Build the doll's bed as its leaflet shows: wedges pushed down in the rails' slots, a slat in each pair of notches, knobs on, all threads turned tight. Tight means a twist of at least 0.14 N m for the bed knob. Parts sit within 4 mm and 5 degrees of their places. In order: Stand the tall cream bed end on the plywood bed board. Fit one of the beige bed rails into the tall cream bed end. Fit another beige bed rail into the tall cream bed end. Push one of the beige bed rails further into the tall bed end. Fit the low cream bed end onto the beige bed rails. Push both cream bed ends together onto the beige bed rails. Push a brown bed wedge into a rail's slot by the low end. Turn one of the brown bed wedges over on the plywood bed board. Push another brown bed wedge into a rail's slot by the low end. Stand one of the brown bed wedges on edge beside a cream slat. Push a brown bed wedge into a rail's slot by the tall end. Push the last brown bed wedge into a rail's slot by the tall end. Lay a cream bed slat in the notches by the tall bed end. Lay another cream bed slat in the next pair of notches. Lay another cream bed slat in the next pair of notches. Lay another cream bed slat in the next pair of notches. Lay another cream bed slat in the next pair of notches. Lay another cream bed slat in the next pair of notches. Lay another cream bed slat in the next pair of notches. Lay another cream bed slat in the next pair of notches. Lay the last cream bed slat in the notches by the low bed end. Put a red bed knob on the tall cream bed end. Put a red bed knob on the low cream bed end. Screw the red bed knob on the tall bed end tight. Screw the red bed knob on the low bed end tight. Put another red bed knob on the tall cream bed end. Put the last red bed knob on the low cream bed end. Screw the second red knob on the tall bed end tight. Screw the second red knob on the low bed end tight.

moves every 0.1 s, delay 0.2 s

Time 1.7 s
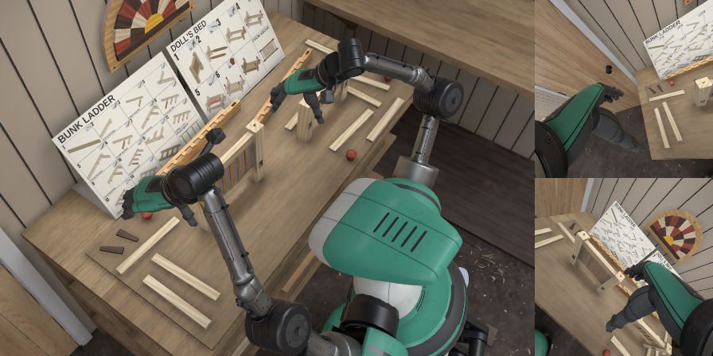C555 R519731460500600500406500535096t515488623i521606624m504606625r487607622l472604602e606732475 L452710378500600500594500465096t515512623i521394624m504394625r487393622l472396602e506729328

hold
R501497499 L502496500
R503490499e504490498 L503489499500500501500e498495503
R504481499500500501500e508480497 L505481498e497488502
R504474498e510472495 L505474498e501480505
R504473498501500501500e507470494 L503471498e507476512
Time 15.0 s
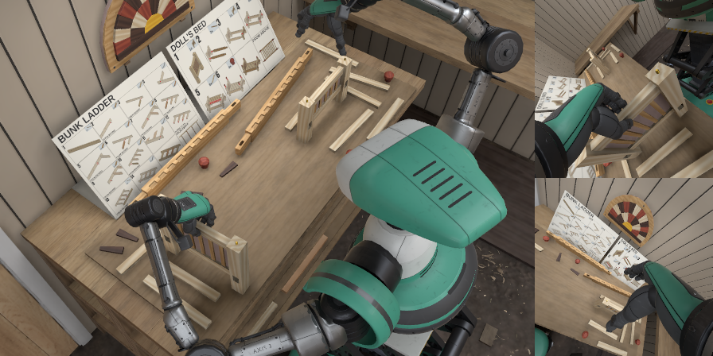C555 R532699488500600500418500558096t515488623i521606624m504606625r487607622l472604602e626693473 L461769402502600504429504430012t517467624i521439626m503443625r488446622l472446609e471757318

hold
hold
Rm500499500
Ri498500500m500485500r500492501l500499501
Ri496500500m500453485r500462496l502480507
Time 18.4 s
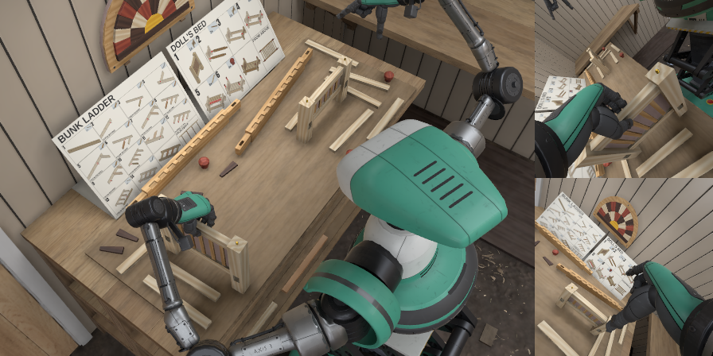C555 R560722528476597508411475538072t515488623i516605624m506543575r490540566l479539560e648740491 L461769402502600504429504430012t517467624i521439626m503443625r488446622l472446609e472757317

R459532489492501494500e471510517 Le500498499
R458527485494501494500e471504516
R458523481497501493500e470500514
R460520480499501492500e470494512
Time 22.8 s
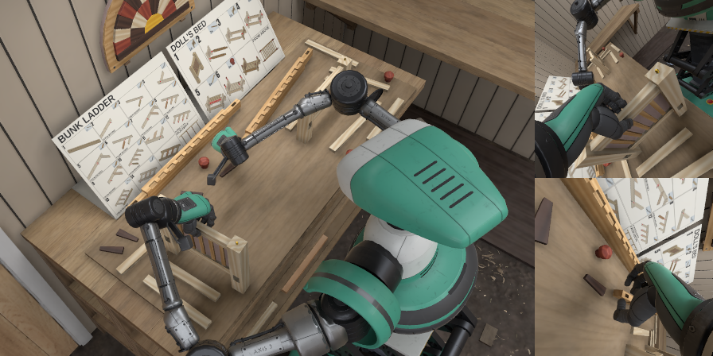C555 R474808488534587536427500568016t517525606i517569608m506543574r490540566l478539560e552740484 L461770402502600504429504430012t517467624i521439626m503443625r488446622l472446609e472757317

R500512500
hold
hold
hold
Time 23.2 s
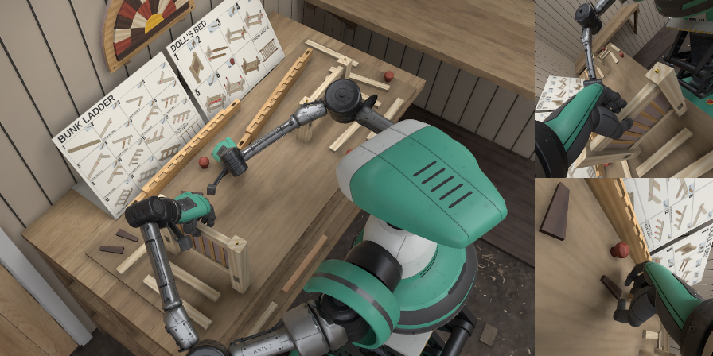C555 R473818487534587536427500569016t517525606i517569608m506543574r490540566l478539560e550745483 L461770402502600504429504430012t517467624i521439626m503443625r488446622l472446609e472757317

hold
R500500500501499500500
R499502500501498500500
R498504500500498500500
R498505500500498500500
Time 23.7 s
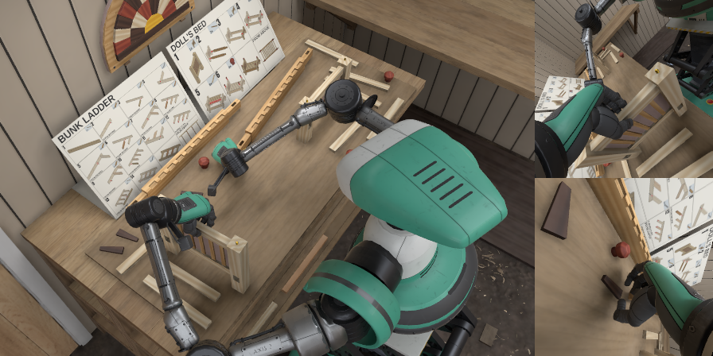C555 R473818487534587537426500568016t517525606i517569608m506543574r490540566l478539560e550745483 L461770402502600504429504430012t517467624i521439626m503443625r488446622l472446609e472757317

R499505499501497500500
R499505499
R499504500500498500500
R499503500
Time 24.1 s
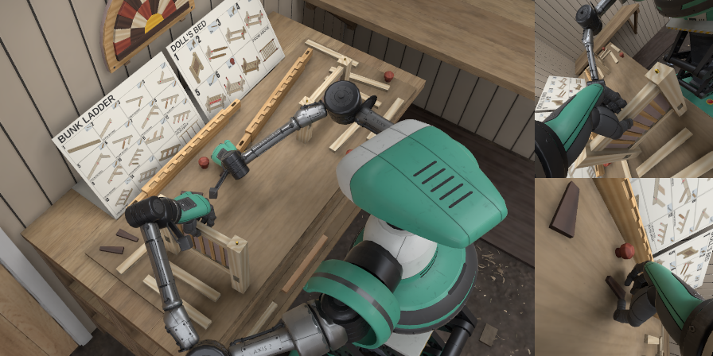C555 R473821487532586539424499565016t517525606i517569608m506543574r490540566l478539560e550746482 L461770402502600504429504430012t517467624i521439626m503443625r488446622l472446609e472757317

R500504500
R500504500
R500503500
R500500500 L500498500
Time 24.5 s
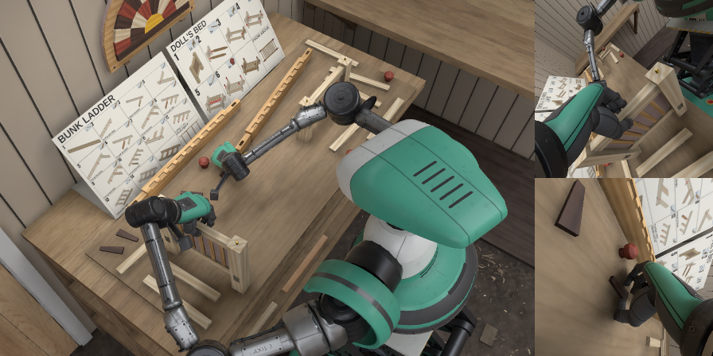C555 R472822487532586539423499564016t517525606i517569608m506543574r490540566l478539560e550747482 L461770402502600504429504430012t517467624i521439626m503443625r488446622l472446609e472757317

hold
Ri499500500
hold
Ri499500501
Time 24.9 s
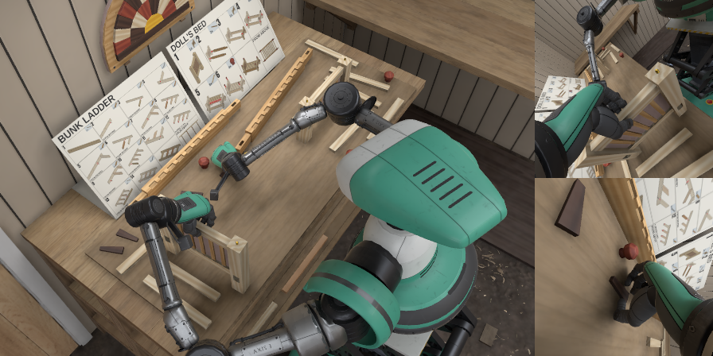C555 R472822487532586539423499564016t517525606i517568607m506543574r490540566l478539560e550747482 L461769402502600504429504430012t517467624i521439626m503443625r488446622l472446609e471757318

hold
Rt500503500i500497500
Rt501505500i501495500
hold
Rt500503500i500495500
Rt500502500i500495500
hold
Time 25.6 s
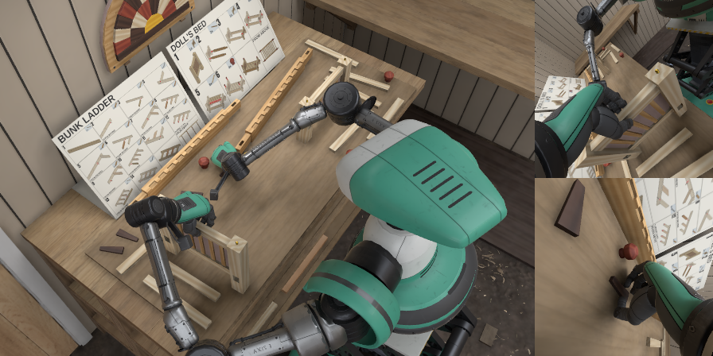C555 R472822487532586539423499564009t518529606i518564608m506543574r490540566l478539560e550747482 L461769402502600504429504430012t517467624i521439626m503443625r488446622l472446609e471757318

Rt500502500i501495500
Rt500500499i500499499
Rt500502498i500497498m500500497r500500498l501501498
Rr500500497
Rt500502499i500497499m500500497l501500497
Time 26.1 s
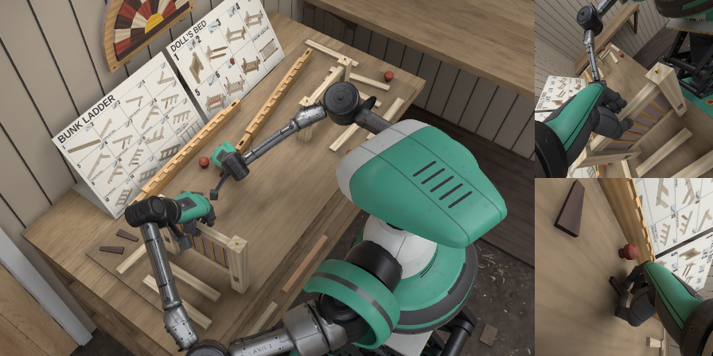C555 R472822487532586539423499564007t517530606i518561608m506543574r490540566l478539560e550747482 L461769402502600504429504430012t517467624i521439626m503443625r488446622l472446609e471757318

Rt500501500m500500497r500500497l500500498
Rm500500497l500500498
Rr500501498l500501498
Rt500502499r500501498
R501497499i501496499m500501498l500501498
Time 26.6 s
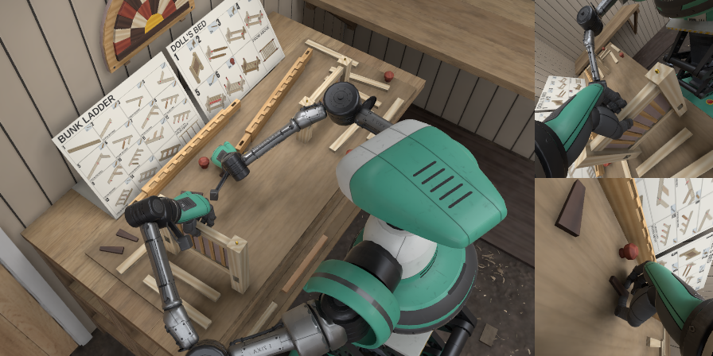C555 R472822487532586539423499564006t518531606i518561608m506543569r490540562l479540556e550747482 L461769402502600504429504430012t517467624i521439626m503443625r488446622l472446609e471757318

R503487498t500503499r500501498
R507478494500501500500t500502499m500501498l500500498
R518478485500504500500t500501499i500497499l500500499
R528483476500505500500m500499500l501500500e507486505
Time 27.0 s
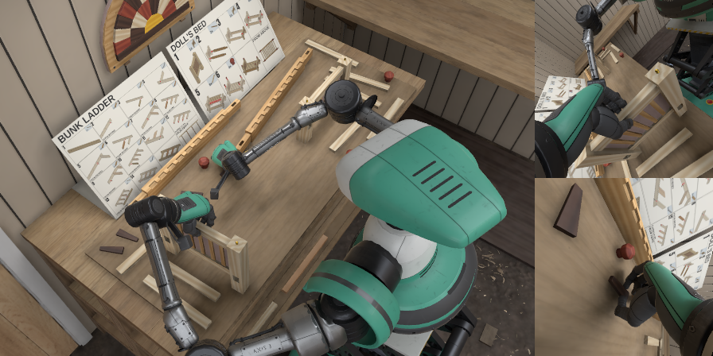C555 R473819487532586539423499564007t518531607i518561608m506544567r490541560l478541554e550746483 L461769402502600504429504430012t517467624i521439626m503443625r488446622l472446609e471757318

R533488470500506499500m500499501r500500501e506488504
R534492470500506499500i501497498l500500501e505491503
R533496471500506499500i501496498
R529499475500506500500t500502499r499500499
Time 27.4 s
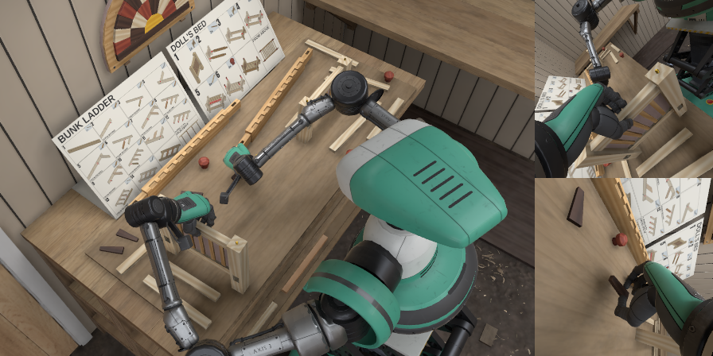C555 R485812476534586537428499569006t518531607i518561608m506544567r490542560l479541554e554740485 L461769402502600504429504430012t517467624i521439626m503443625r488446622l472446609e471757318

R523509480500505499500m500501499l500500499
R516516487500503499500i501495498m500501498r500501498
R508519493i501496498
R503517497t499501499i500497499
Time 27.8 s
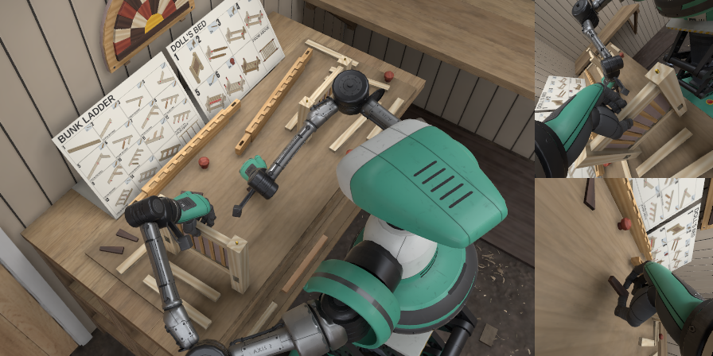C555 R496814467537586534433499574007t518531607i518561608m506544567r490542559l478541554e554740486 L461769402502600504429504430012t517467624i521439626m503443625r488446622l472446609e471757318

R501510499m500500501r500499501l501500501
Rm500499502
Rt500501499r500499502
R501500500
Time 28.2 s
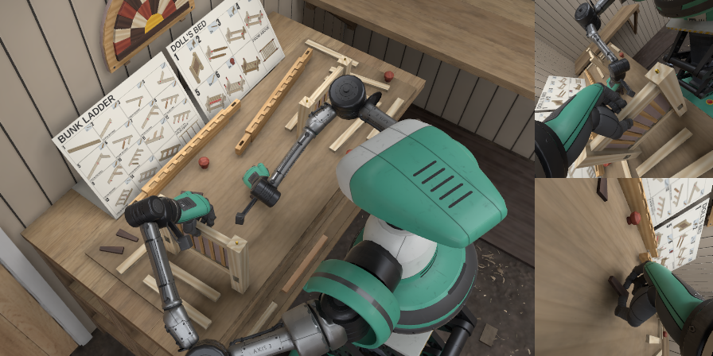C555 R497820465537586534433499575007t518531607i518561608m506544566r490542559l478541554e553744485 L461769402502600504429504430012t517467624i521439626m503443625r488446622l472446609e472757318

hold
hold
hold
R500500500499500501500
R500502501497500503500
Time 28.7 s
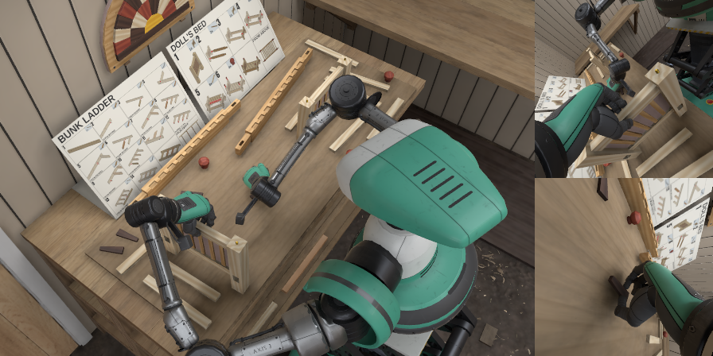C555 R498820466537586534433499575006t518531607i518561608m506543567r490541560l479541554e553744485 L461769402502600504429504430012t517467624i521439626m503443625r488446622l472446609e472757318

R500504501497500504500
R500505500
R501504500e499499499
R500503500
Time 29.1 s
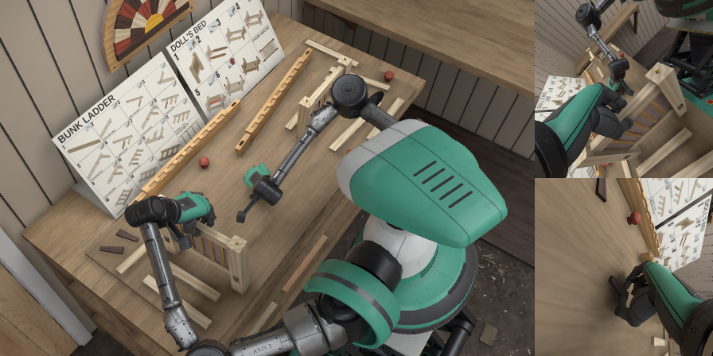C555 R497821466534589531434499575006t518531607i518561608m506543567r490541560l479541554e555745487 L461769402502600504429504430012t517467624i521439626m503443625r488446622l472446609e472757318

R500502500
R501499500
R501499500
L500498500
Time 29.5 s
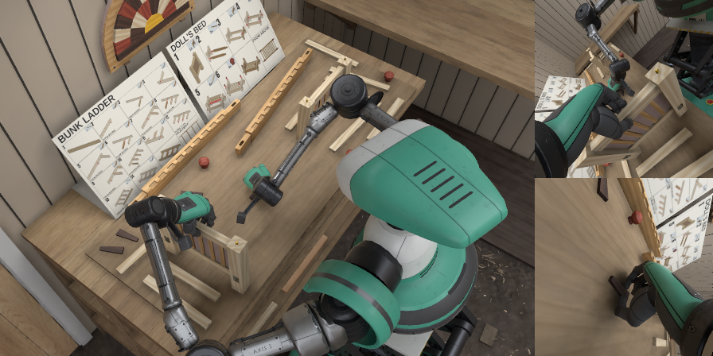C555 R497822466534589531433499575006t518531607i518561608m506543567r490541560l479541554e554745487 L461769402502600504429504430012t517467624i521439626m503443625r488446622l472446609e472757318

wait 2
L501498500
hold
Rt500500499i500499500
R500499500t500499500i500501500
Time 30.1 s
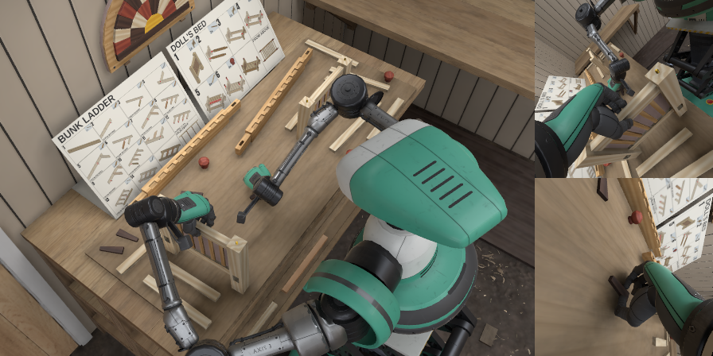C555 R497822466534589531433499575006t518531607i518561608m506543567r490541560l479541554e554745487 L461769402502600504429504430012t517467624i521439626m503443625r488446622l472446609e471757318

R500498500
R501497500t500498501i500502500
R501490500t500497500i500503500
R501483500t499493501i499507499m500500503r500500502l500500502
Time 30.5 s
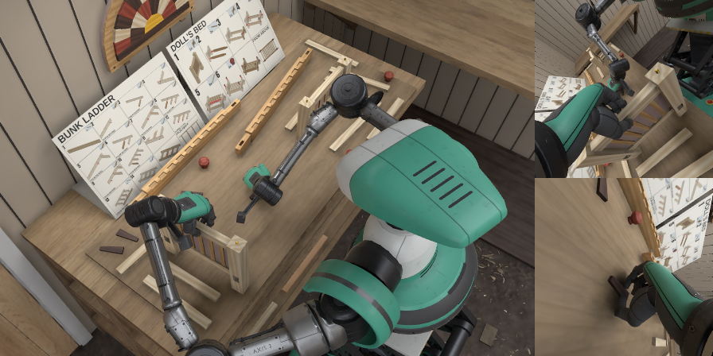C555 R497822466534589531433499575008t518530607i518562608m506544567r490541560l479541554e554745487 L461769402502600504429504430012t517467624i521439626m503443625r488446622l472446609e471757318

R500480499t499496500m500500505r500499503
R500483500m500500505r500499504l500500503
R500489500t500500499m500500504r500499503
R501496500
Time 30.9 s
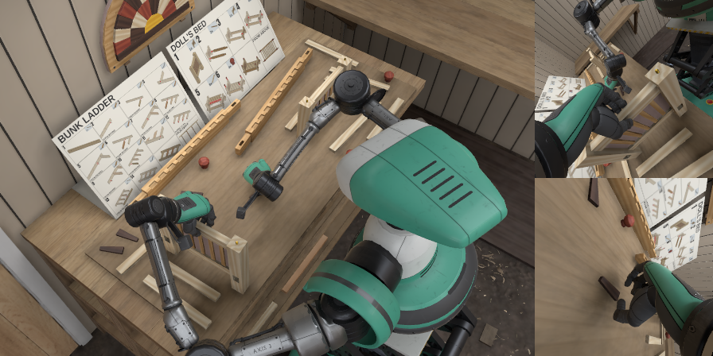C555 R497815466534589531433499575017t517524607i517568608m506543571r490541562l479541556e556742487 L461769402502600504429504430012t517467624i521439626m503443625r488446622l472446609e472757318

Rr500500502l500499501
hold
Rl500499501
hold
Rl500500501
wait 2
Rt500498503i500503505m500500503r500500501l501499501
Rt501490512i500513514m499501518r499499511l501498505
Rt500477518i501527517m498519541r498508536l501498523
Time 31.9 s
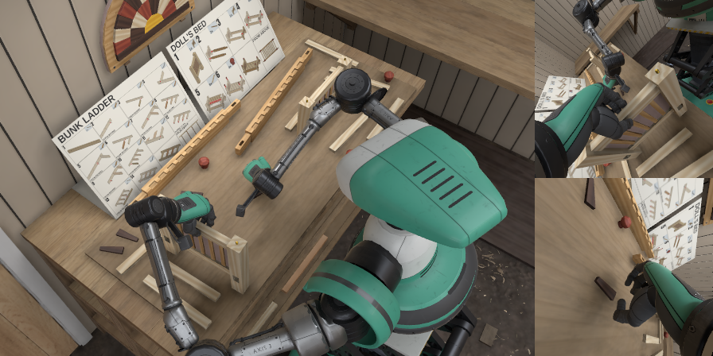C555 R497814466534589531433499575017t517525606i517569608m506543574r490540566l478540559e556741488 L461769402502600504429504430012t517467624i521439626m503443625r488446622l472446609e472757318

Rt499469514i503530511m498550546r496541553l497521544
Rt499474505i504519503m499560532r498561543l491554542
Rt498486500m500546512r499556520l491561522
Rt498493498i502504499r501528502l495541501
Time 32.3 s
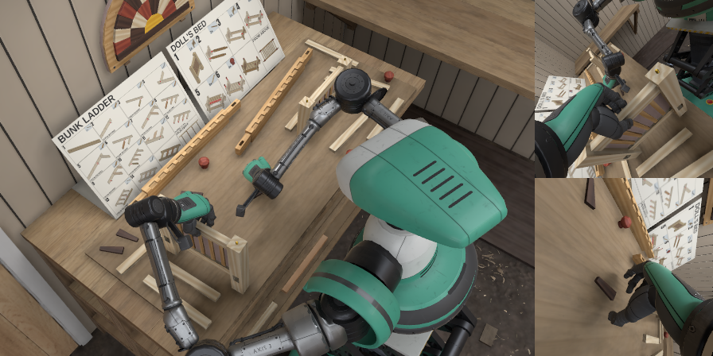C555 R497814466534589531433499575074t517498625i518600625m504573621r487559614l478545595e556741488 L461769402502600504429504430012t517467624i521439626m503443625r488446622l472446609e472757318

Rm500507499r500513498l501518494
Rl501508496
R499499501t500504501i500494501m500499499r500499499l501497501
R490495506497498503500t500510501i500488501m500492500r500491500l500490504
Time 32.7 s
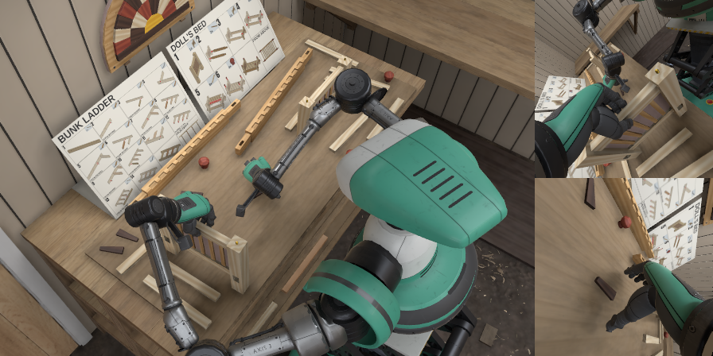C555 R497814466534589531433499575096t515488623i521606624m504606626r487603622l472598606e556741488 L461769402502600504429504430012t517467624i521439626m503443625r488446622l472446609e472757318

R479491512494495507500t500515501i500488501m500488500r500488500l500491504
R469487518491493511500t500514500i500488500m500487500r500487500l500493502e515495511
R462485522489492514500t500513500i500488500m500488500r500488500l500491501e517496512
R458483525488491515500t500513500i500489500m500488500r500488500l500486501e517500512
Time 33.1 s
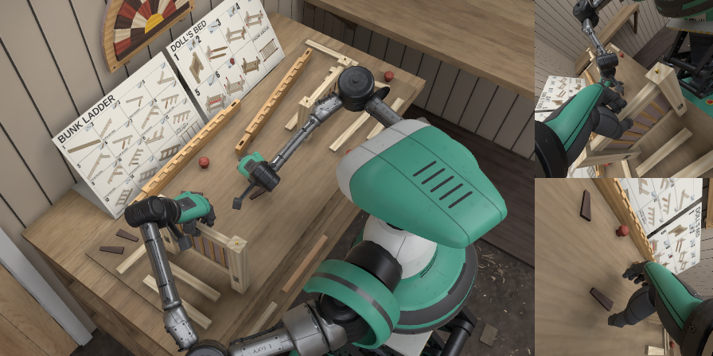C555 R491811469527592527430499571081t515500624i521594625m504597625r487595621l472591608e558740489 L461769402502600504429504430012t517467624i521439626m503443625r488446622l472446609e472757318

R457483525487490515500t500514500i500488500m500488500r500488500l500489500e515506511
R457484525487490515500t500511500i500489500m500488500r500489500l500496500e513507509
R457484525488491515500t500503500i500495500m500489500r500495500l500498500e507508505
R457484525488491515500t500502500i500496500m500495500r500496500l500499500e504510503
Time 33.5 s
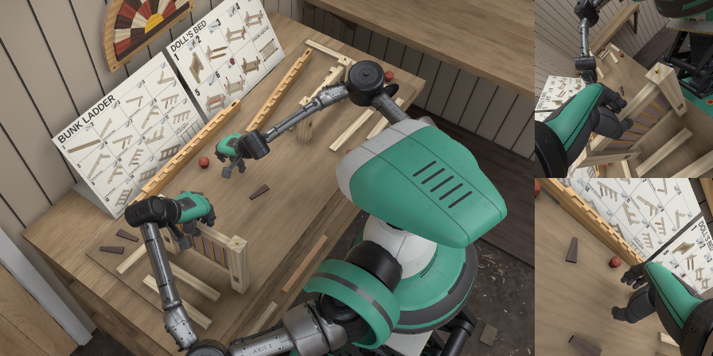C555 R472805478505599511421497562050t515516624i521579626m504582625r487580621l472577609e565740494 L461769402502600504429504430012t517467624i521439626m503443625r488446622l472446609e471757318

R457485525488491515500t500499500i500499500m500501500e498513500
R459486524488491515500t500505500i500496500m500501500e493513497
R462488522489492514500t500502500i500499500m500498500
R467496520491493512500t500503500i500498500m500498500
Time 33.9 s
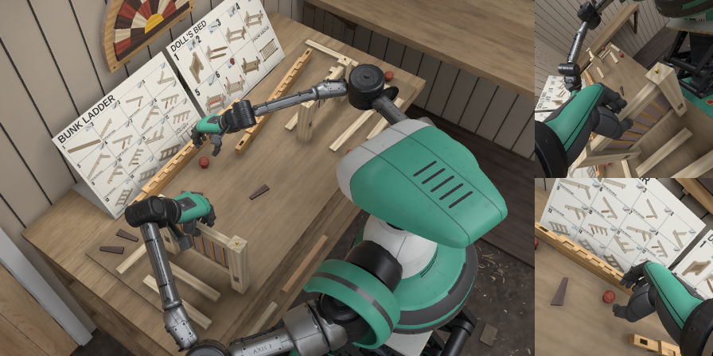C555 R452799488485599493415491552042t515518624i521574626m504576625r488574622l472576609e565744495 L461769402502600504429504430012t517467624i521439626m503443625r488446622l472446609e471757318

R473506515493494510500t500499500i500501500m500498500
R483514509495497507500
R493518504
R498513501
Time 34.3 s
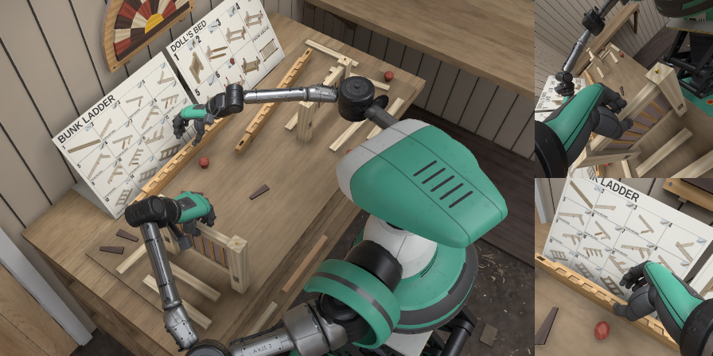C555 R439798495472593478412484544038t515521624i521572626m504574625r488574622l472576609e560752491 L461769402502600504429504430012t517467624i521439626m503443625r488446622l472446609e472757317

hold
Rt500501500
R501499499
hold
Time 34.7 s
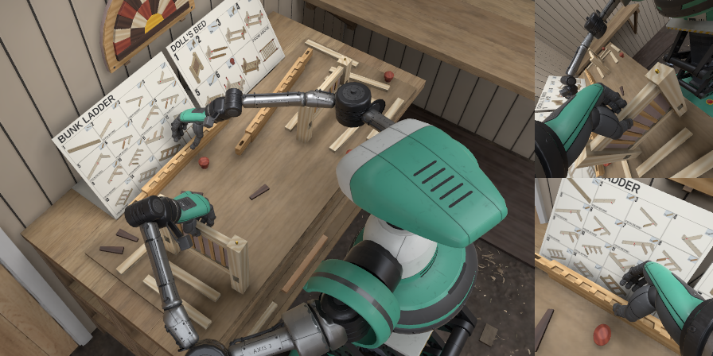C555 R437802495470593477412483545039t515520624i521573626m504574625r488574622l472576609e558756490 L461769402502600504429504430012t517467624i521439626m503443625r488446622l472446609e472757318

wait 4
R501498499
hold
hold
hold
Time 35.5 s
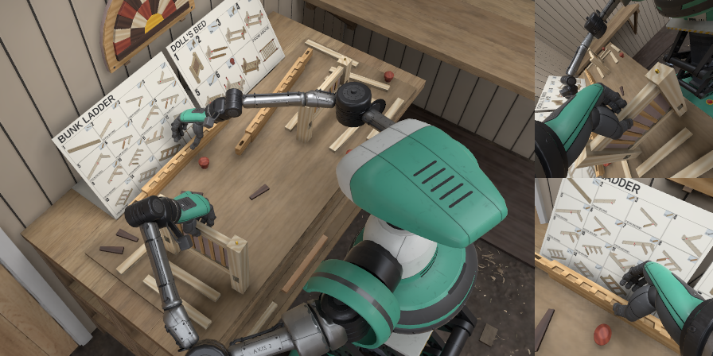C555 R437802495470593477412483545038t515520624i521573626m504574625r488574622l472576609e558755490 L461769402502600504429504430012t517467624i521439626m503443625r488446622l472446609e472757318

R501508500
R501516499500499501500
R501521499
R501520499
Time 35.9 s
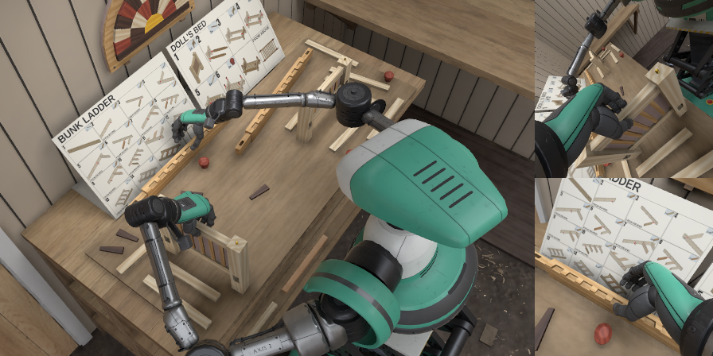C555 R438804495470593477412483544038t515520624i521573626m504574625r488574622l472576609e558756490 L461769402502600504429504430012t517467624i521439626m503443625r488446622l472446609e472757318

R501514499
R501508499
hold
hold
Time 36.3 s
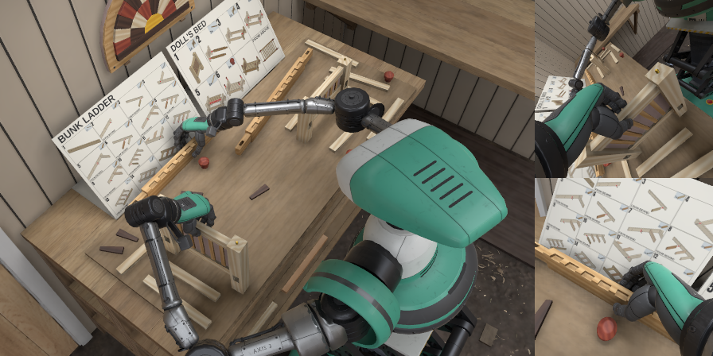C555 R438812495470592477412482544038t515520624i521573626m504574625r488574622l472576609e558760489 L461769402502600504429504430012t517467624i521439626m503443625r488446622l472446609e472757318

hold
Rt500505500i500494500m500495500r500495500l500495500
R501499500501500499500
Ri500494500m500495500r500495500l500495500
R500499500t500504500i500494500m500495500r500495500l500495500
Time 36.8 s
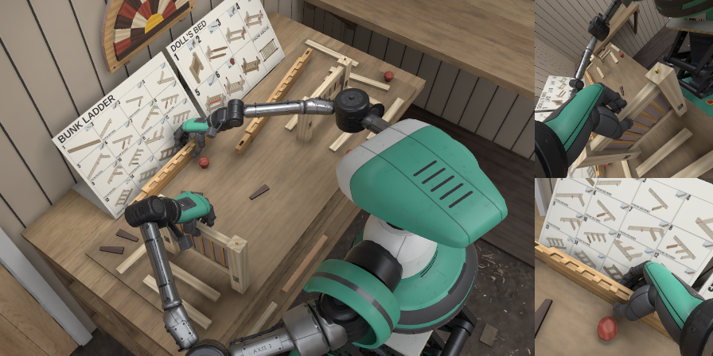C555 R438812495470592477412482544033t515523624i521571626m504571625r488572622l472574609e558761489 L461769402502600504429504430012t517467624i521439626m503443625r488446622l472446609e472757318

Rt500504500i500494500m500495500r500495500l500495500
Rt500504500i500494500m500495500r500495500l500495500
Rt500499500i500499499m500495500r500495500l500495500
Rm500495500r500495500l500494500
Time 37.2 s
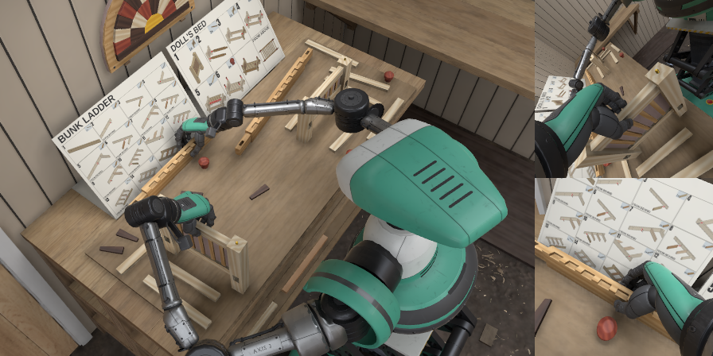C555 R438812495471593478412483544023t515527624i521565626m504565625r488565622l472567609e558760489 L461769402502600504429504430012t517467624i521439626m503443625r488446622l472446609e472757318

Rm500495500r500495500l500494500
Rt500506499i500496500m500499500r500496500
Rt501519495i500490498m500497498
Rt503529490i499485496m500495497
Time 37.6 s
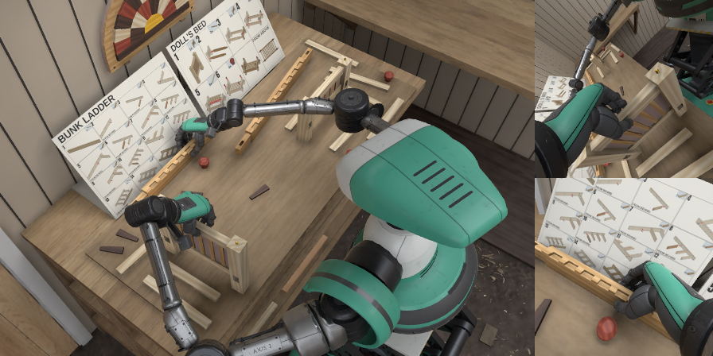C555 R438812495471593478412483544023t515525625i521565625m504561626r488559622l472561609e558760489 L461769402502600504429504430012t517467624i521439626m503443625r488446622l472446609e472757318

Rt503532488i499484494m500493496r500496498
Ri499482493m500491496r501495498l500499500
hold
hold
Rt504530489
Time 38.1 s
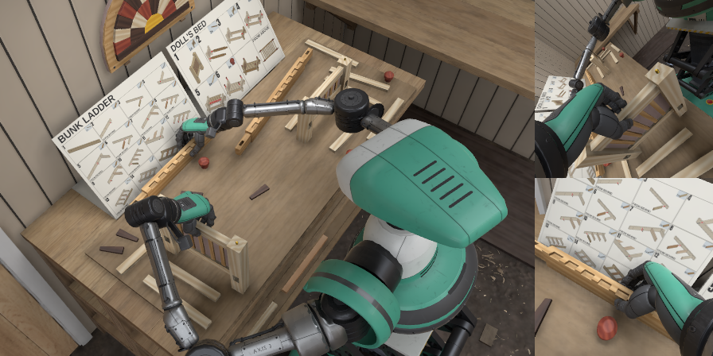C555 R438812495471593478412483544018t516529624i521564626m504561625r487558621l472559609e558760489 L461769402502600504429504430012t517467624i521439626m503443625r488446622l472446609e472757318

Ri500487496
Rt504530488
hold
Rt502530488
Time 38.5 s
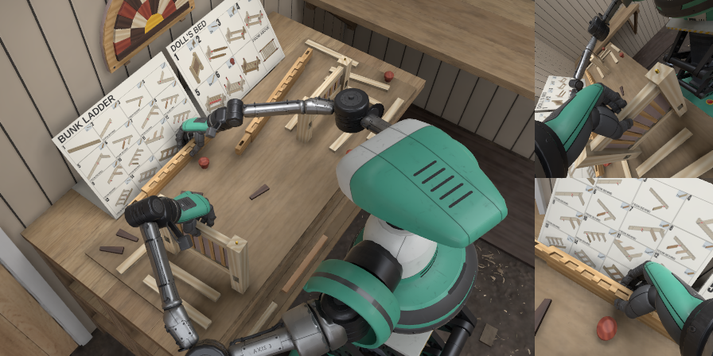C555 R438812495471593477412483544018t516529624i521563625m504561625r488558621l472558609e558760489 L461769402502600504429504430012t517467624i521439626m503443625r488446622l472446609e472757318

hold
hold
hold
hold
R502486499e503490504
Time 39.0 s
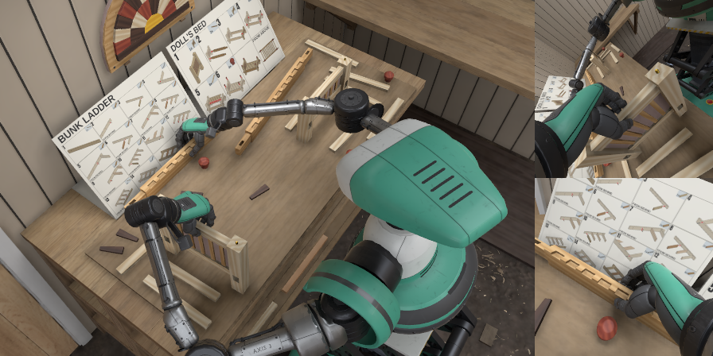C555 R438812495471593477412483544018t516529624i521564626m504561625r488558621l472558609e558760489 L461769402502600504429504430012t517467624i521439626m503443625r488446622l472446609e472757318

R504472498e507484508
R511460497500499501500e515480513
R521459494e524480518
R533466490500498500500e532482521
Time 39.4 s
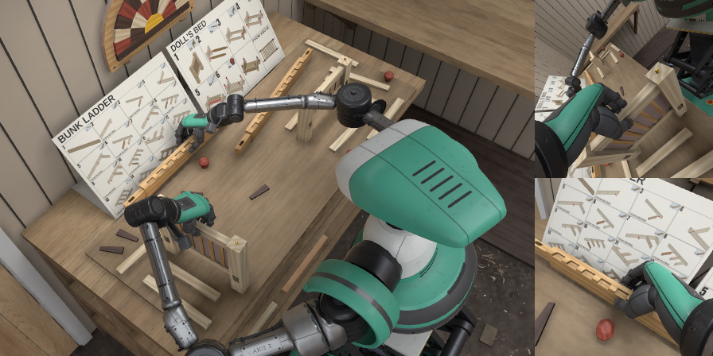C555 R439805494471593478412483544018t517529624i521564626m504561625r488558621l472558609e559757490 L461769402502600504429504430012t517467624i521439626m503443625r488446622l472446609e471757318

R542480486e540488522
R547490485499498500500e543492520
R548497484499498499500e545496517
R545498485499497500500e540498512
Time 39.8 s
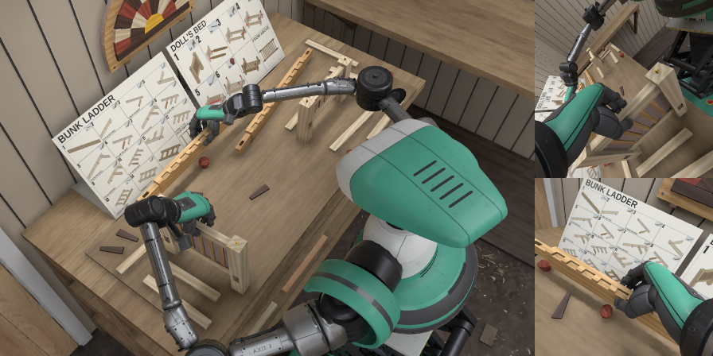C555 R453794490470593477411482542018t517529624i521564626m504561625r488558621l472558609e572750499 L461769402502600504429504430012t517467624i521439626m503443625r488446622l472446609e472757318

R541500485e537500509
R532504485e527501505
R522510485500499499500
R509513487
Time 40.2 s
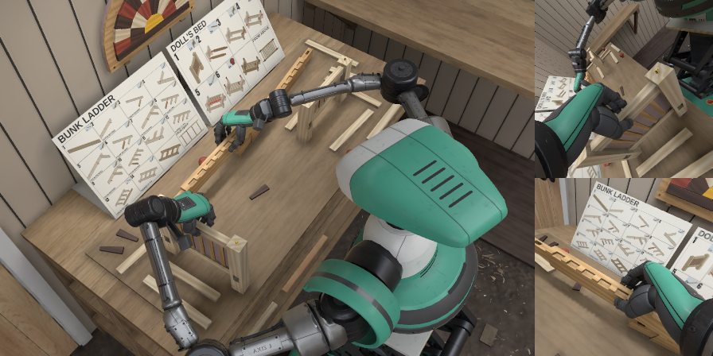C555 R472794484471592476410482540018t517529624i521564626m504561625r488558621l472558609e590749505 L461769402502600504429504430012t517467624i521439626m503443625r488446622l472446609e472757318

R500514489
R498509493
hold
hold
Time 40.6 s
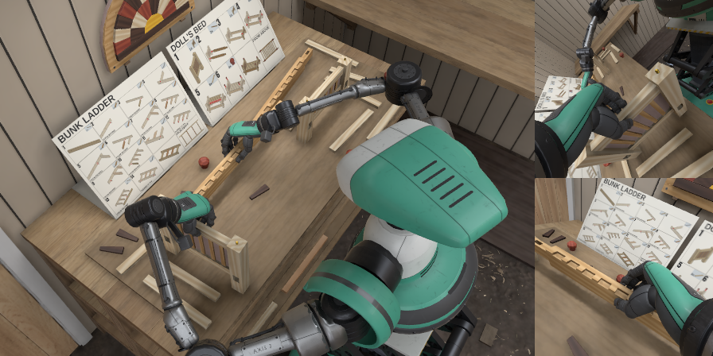C555 R475800479472593476410483539018t517529624i521564626m504561625r488558621l472558609e593751505 L461769402502600504429504430012t517467624i521439626m503443625r488446622l472446609e472757317

hold
hold
R497499498499498500500
R495499497499496500500
R495500496499496501500
